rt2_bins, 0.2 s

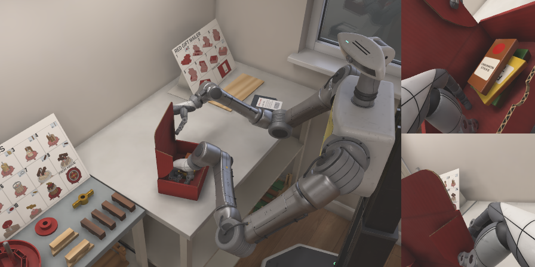R 720 -94 148, -6 82 -57, 100 8 0, 9, tips 15 31 133, 25 56 135, 8 56 135, -12 56 131. L 627 59 19, 5 17 -98, -96 27 0, 9, tips 15 -31 134, 17 -67 135, 7 -47 80, -11 -44 71. Base. Camera 188 1140 1257, 24 -73 -64, -95 -32 1

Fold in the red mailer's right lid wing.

0 128 128 128 128 128 128 206 127 123 129 128 137 128 128 136 128 128 138 128 130 126 136 128 129 128 212 128 128 128 128 126 129 128 128 128 128 128 128 128 128 128
